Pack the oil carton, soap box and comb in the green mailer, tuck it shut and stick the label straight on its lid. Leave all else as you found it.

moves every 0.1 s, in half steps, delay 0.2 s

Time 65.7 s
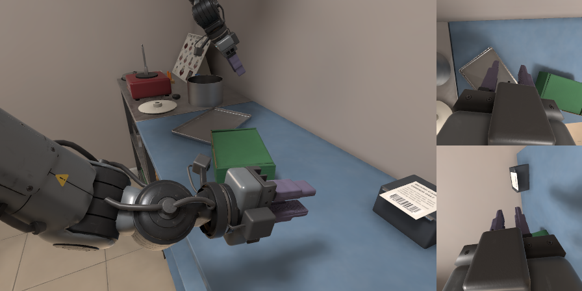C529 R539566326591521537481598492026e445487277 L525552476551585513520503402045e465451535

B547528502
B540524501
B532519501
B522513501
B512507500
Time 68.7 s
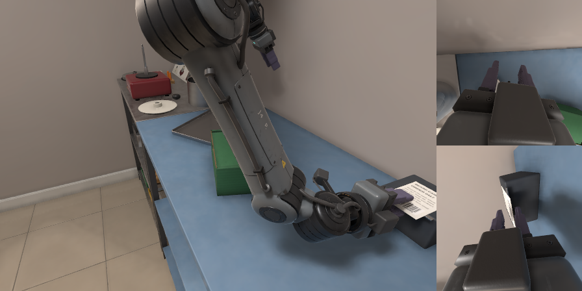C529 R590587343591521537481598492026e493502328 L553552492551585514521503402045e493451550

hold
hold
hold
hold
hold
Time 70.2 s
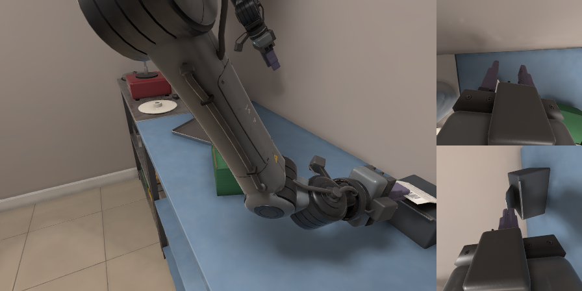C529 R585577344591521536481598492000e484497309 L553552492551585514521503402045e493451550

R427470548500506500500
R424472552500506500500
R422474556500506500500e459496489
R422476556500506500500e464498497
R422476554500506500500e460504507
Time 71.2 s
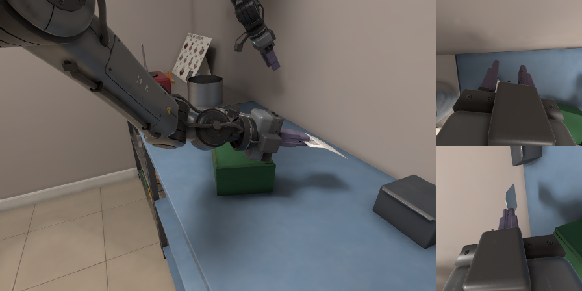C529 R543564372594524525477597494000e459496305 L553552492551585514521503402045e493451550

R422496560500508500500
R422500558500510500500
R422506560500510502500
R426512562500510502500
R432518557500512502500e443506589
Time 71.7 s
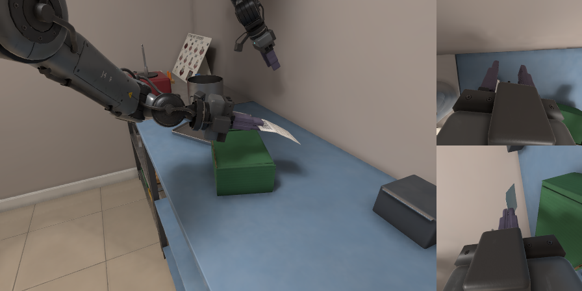C529 R521563389596525516476597496000e444500321 L553552492551585514521503402045e493451550

R440522553498510502500e437496591
R453518538498508502500
R472512522
R491506509500502500500
R498502502
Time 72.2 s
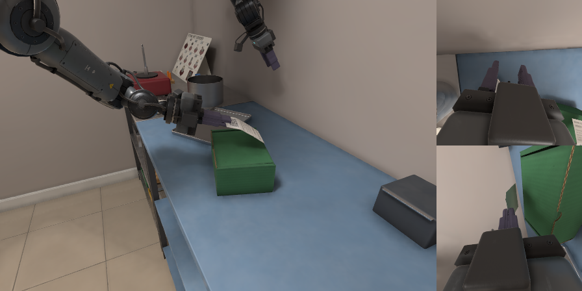C529 R506568401596526508474597497000e432500341 L553552492551585514521503402045e493451550

hold
hold
R500506500
R502512500
R502520502
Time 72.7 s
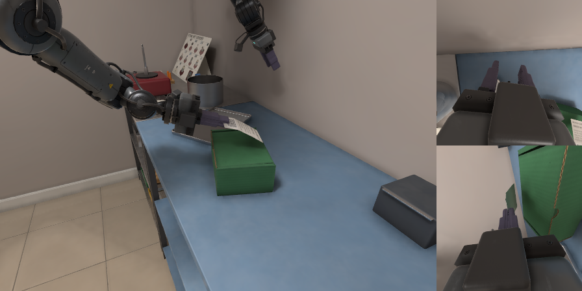C529 R506569401596526508474597498000e432500342 L553552492551585514521503402045e493451550

R502526502
R500528502
R500526500
R496524500
R494522500
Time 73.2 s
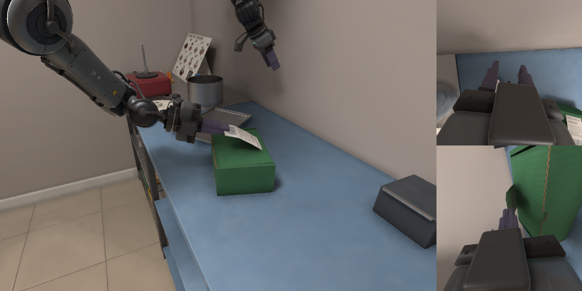C529 R506575401596526508474597498000e434501347 L553552492551585514521503402045e493451550

R492522501
R494520500
R496518498
R498512498500500500510
R498506500500500500509
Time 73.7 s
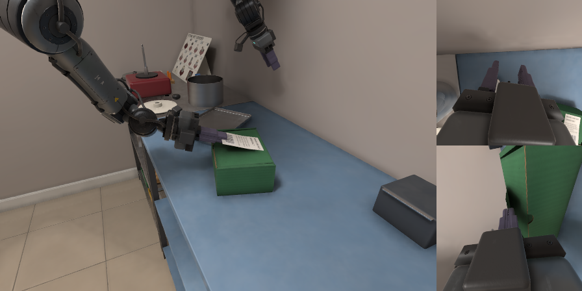C529 R505581401596526508474597498000e434501353 L553552492551585514521503402045e493451550

hold
hold
hold
hold
hold
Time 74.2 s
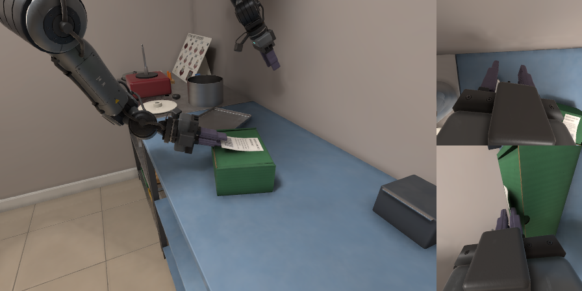C529 R504581401596526508474597498009e435501354 L553552492551585514521503402045e493451550

hold
R490500499
R478500498
R466498497
R460496497
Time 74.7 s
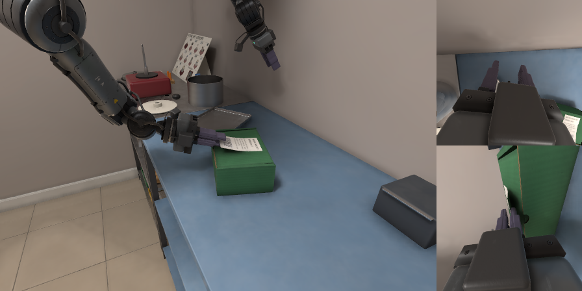C529 R502581401596526508474597498009e434501354 L553552492551585514521503402045e493451550

R464488497501500508500
R476482498499500516500e466484448
R496474496498500522500e473484432
R516472503498500528500e491490431
R538486505498500530500e508500447
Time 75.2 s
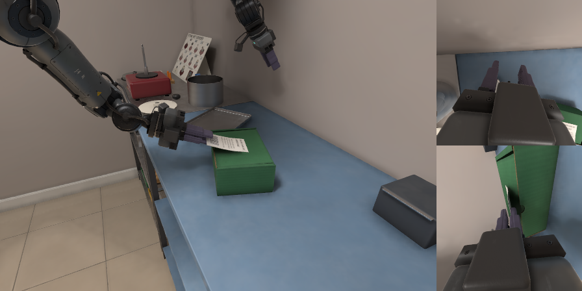C529 R495578400593536508464593497009e426497345 L553552492551585514521503402045e493451550

R549506506498500526500e520508472
R546524504497500516500
R536538501499500508500
R520536502
R506526502
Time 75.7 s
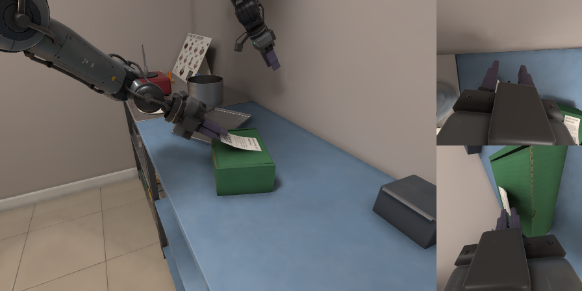C529 R506581401584554507446584495009e431499339 L553552492551585514521503402045e493451550

R500514500
hold
R502492500
R508484501
R536486503
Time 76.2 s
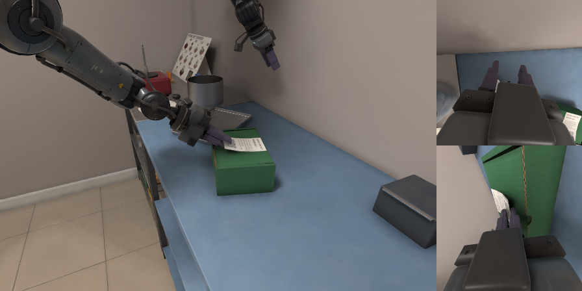C529 R507583401584554507446584496009e432500341 L553552492551585514521503402045e493451550

R561496505
R548510504
R518518501
R498514500
R498504500
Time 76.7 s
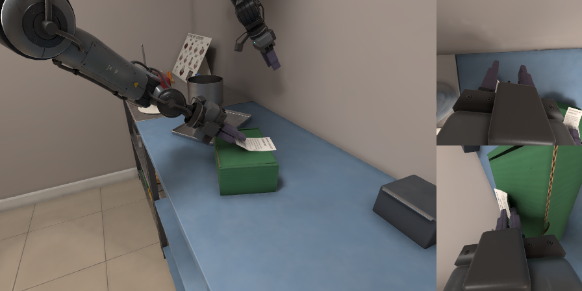C529 R516583402584554507446584496008e436502342 L553552492551585514521503402045e493451550

R498494500e503500490
R506486500
R536486501
R563496505
R548510504
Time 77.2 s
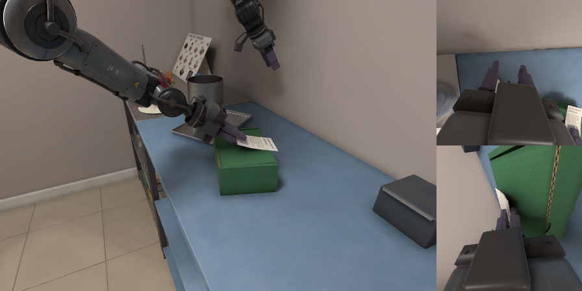C529 R519582402584554507446584495009e438503341 L553552492550585514521503402045e493451550

R516518503
R498514500
R498508500
hold
hold
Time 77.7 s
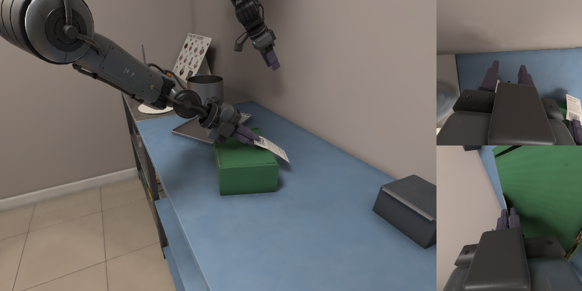C529 R526583403584553506447584496008e442504343 L553552492551585514521503402045e493451550

R496494500
R494480500500498502533
R478458498e482490473
R462442495e469484468
R441436494e457478467
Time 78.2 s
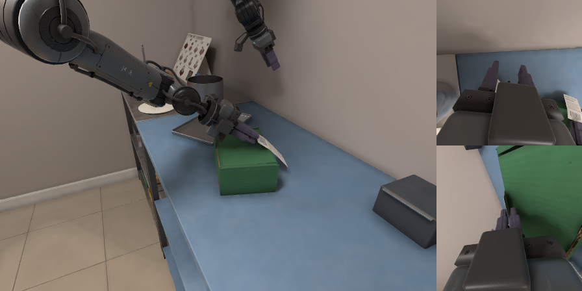C529 R524579403584554507446584495014e439503340 L553552492551585514521503402045e493451550

R431436495e452474472
R439450495e458476479
R458468495e471484488
R478482498e486492495
hold
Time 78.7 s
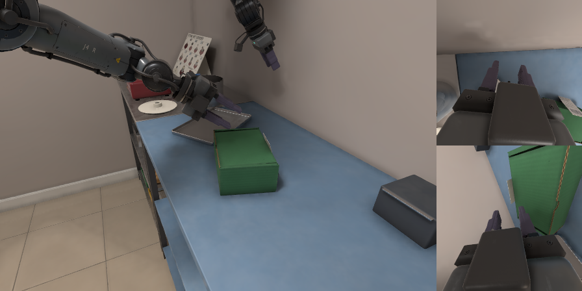C529 R509564402584554507446584495041e429497333 L553552492551585514521503402045e493451550

hold
hold
R508506501499500510482
R520512500498500520500
R540520499497502534500
R554528498496502548500
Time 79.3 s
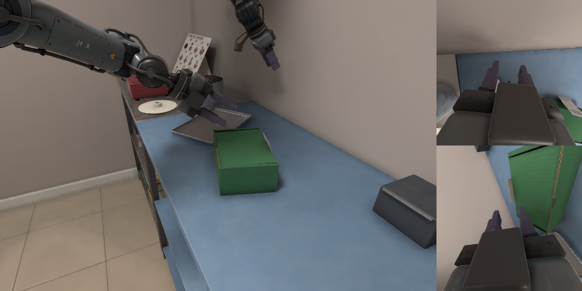C529 R509564402581559507442581495041e429497333 L553552492551585514521503402045e493451550

R562530499496500554500e552528528
R560530497496498558500e567532539
R558528498496500558500e574532552
R552524498496500554500
R538516499497500542500
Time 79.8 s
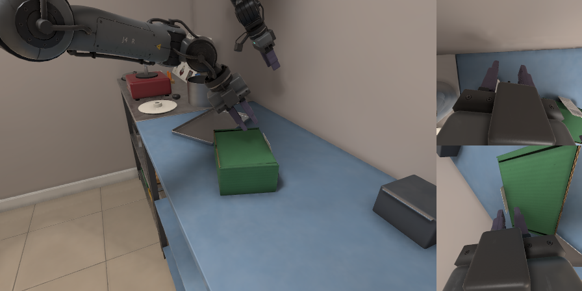C529 R524572401545589503411545493023e444505343 L553552492551585514521503402045e493451550

R522510500498500526500
R508506499499500514500
hold
hold
hold
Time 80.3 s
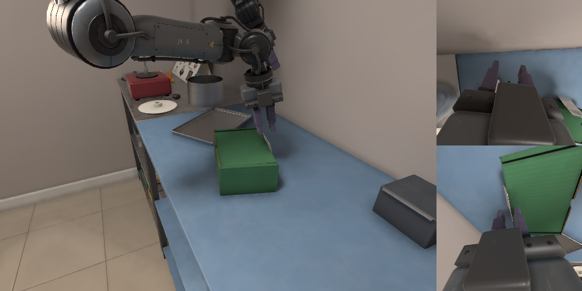C529 R532575401519598502402519492023e455507350 L553552492551585514521503402045e493451550

hold
hold
R500508500500500496500
R500518502500500494500
R500526502502500494500
R504528502502500494500
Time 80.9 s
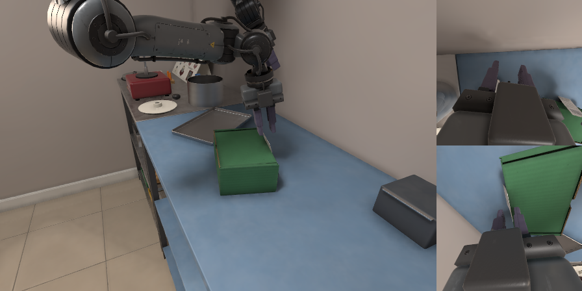C529 R532577401520598501402520492023e453507351 L553552492551585514521503402045e493451550

R504526502500500496500
R506522502
R504516500
R502508500
R500504500
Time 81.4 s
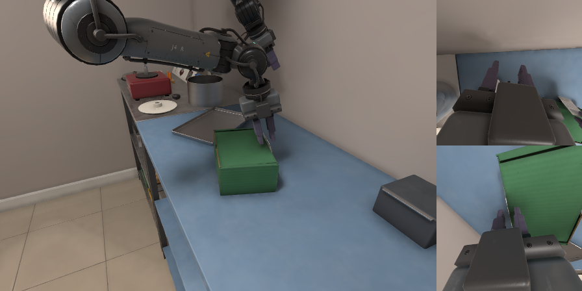C529 R533583401524597502403524492023e450506355 L553552492551585514521503402045e493451550

hold
R500500500
R500500500500500498478
hold
R500500500
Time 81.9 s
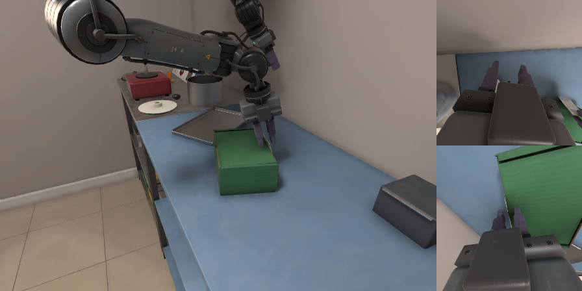C529 R533584401524597502403524492023e450506355 L553552492551585514521503402045e493451550

hold
hold
hold
hold
hold
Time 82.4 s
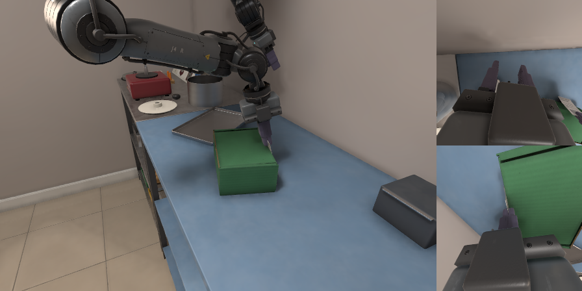C529 R533584401525597502403525492000e450506355 L553552492551585514521503402045e493451550

R498492500502500498500 L497500490500506500460
R496484500502500494500 L494502476500516502460
R494472498501500490500e490498475 L487504457502528504460
R494462498501500484500 L483504441502538504500
R492456499500500478500 L483506431500542504500
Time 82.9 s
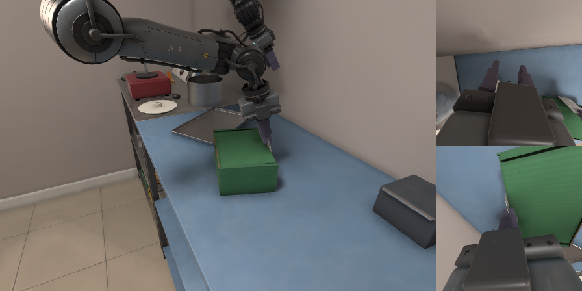C529 R533582401528596502404528492000e448506352 L552552489551586510512504401045e493452550

R488454501502500474500 L481506429502544504464
R488456501502500470500 L479504429502546504500
R484458499501500466500 L478504427502548506500
R480462502503500464500 L479506429502546506500
R478470500503500464500 L478506427500546506500e529518482
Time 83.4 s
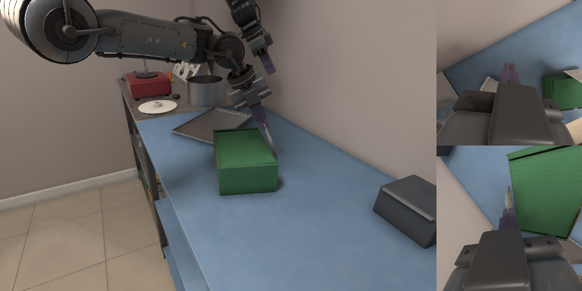C529 R530569401550587504414550493000e439503343 L547553470547588491471506405000e496457547

R474478502503500464500 L479506429500546506500e535516479
R470486502503500464500 L479506431502546504500
R466494499503500464500 L477506432502546504500
R462500497503500464500e485490487 L475506430502546506500
R462506501503500464500e490494499 L479504431502546506500
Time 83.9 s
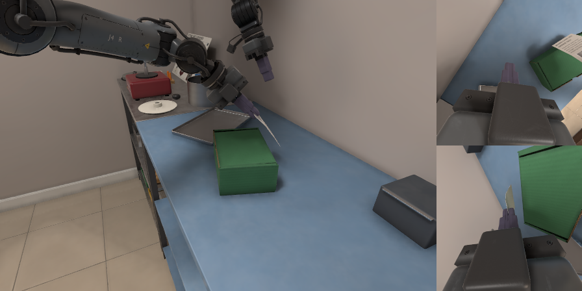C529 R522563401576564506436576495000e431499336 L540555450535590474432505427000e505462541

R460512501501500464500e491498513 L477504434502546506500
R458518501503500466500 L475506434502546506500
R458520501504500468500 L477506434502546506500
R470516498502500476500 L477504434502544506500
R482510501501500484500 L479504441502540504500e548514444
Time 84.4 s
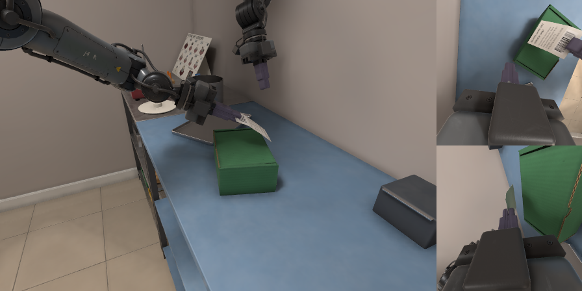C529 R511566401593535508465593497000e428498340 L534556431517592464407503464000e517469528

R492506501 L485502455500530502500
L490502473500520502500
R500500500 L495502488
hold
hold
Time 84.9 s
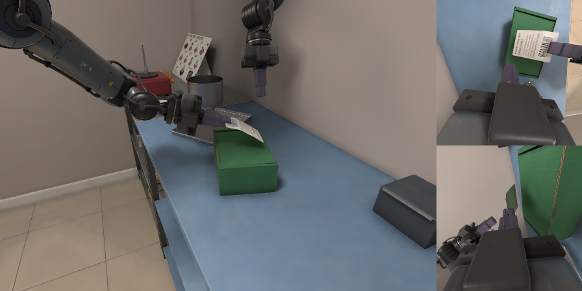C529 R507568401596526508474597498000e428498344 L530557419503593462400500492000e525472519

R502504500 L500504496
R502510500 L497512488498500500500
R504520502 L494524480496500500500
R506526502 L494532474496500500500
R504528502 L496536468496500500500
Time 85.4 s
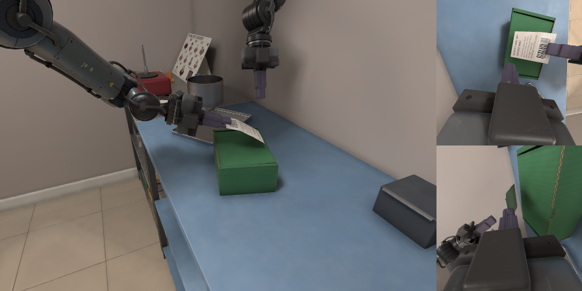C529 R508570401596526508474597498000e428499345 L529559417503592462400500492000e525474517

R498526500 L495540464494500498500
R494524500 L493540464494500498500
R494524498 L491540467494500500500
R494522500 L494538468494500498500
R494522500 L494540472496500498500
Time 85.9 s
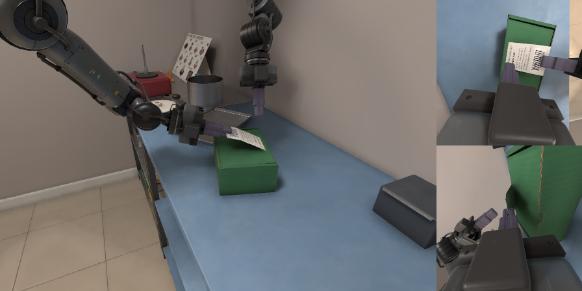C529 R507577402596526508474597498000e430500351 L527570408503590457400500492000e523481509

R494518500 L494538476496500500500e498516474
R498512498 L496536478496500500500
L499532486
R498502500 L497528490
L498522496
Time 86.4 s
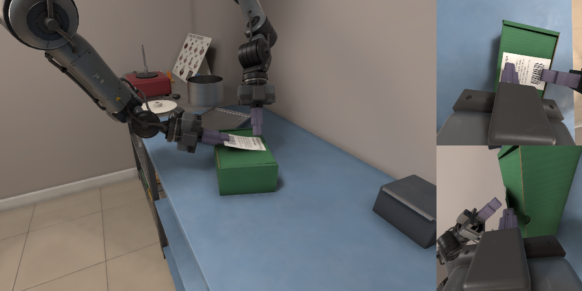C529 R506581402596526508474597498000e432500355 L526581401503589454400500492000e521486503

L498516498
L500512500
R500500500500500500510 L500512500
R500500500500500500509
hold
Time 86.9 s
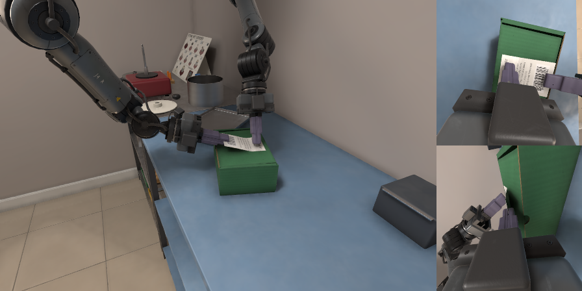C529 R506582402596526508474597498000e432500355 L526584400503588453400500492000e520488501

hold
hold
hold
hold
hold
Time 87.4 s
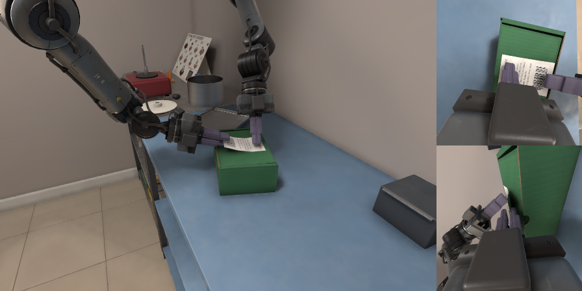C529 R506582402596526508474597498009e432500355 L526584400503588454400500492000e520488501

R496500498
R490500499
R480498498
R472496496
R465494493500500504500
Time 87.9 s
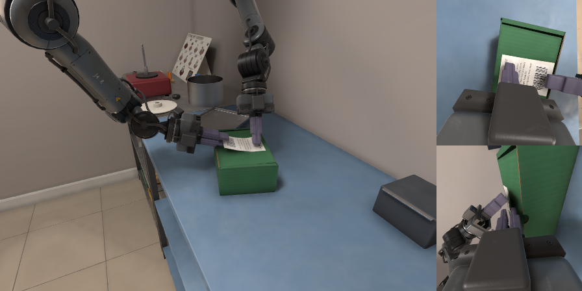C529 R505582402596526508474597498009e431499355 L526584400503588453400500492000e520488501

R461492489499500508500e478490474
R454486481497500516500e470484446
R454476469498500524531
R456466455498500530500
R466458446498500532500
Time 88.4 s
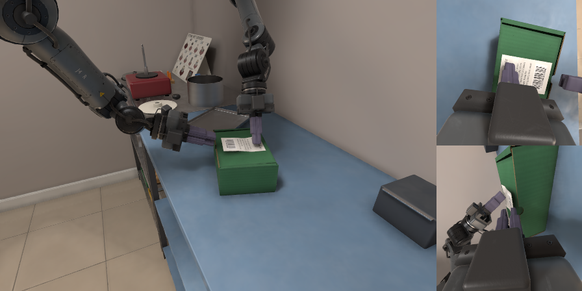C529 R494579398593535507465594497009e423495344 L526584400503588453400500492000e520488501

R472458444496500532500
R476460448498500530500
R483470461500500522500
R492480477499500512500
R497490490
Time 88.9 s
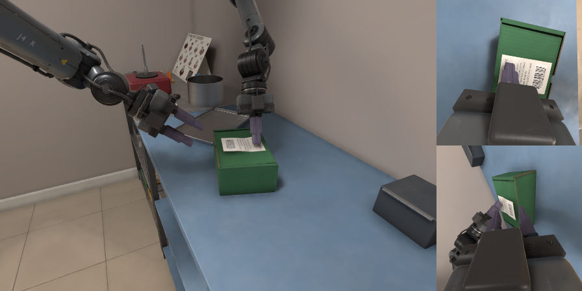C529 R485568384578562506438578495040e416484319 L526584400503589454400500492000e520488501

hold
R500500498500500500500
hold
hold
L500498500
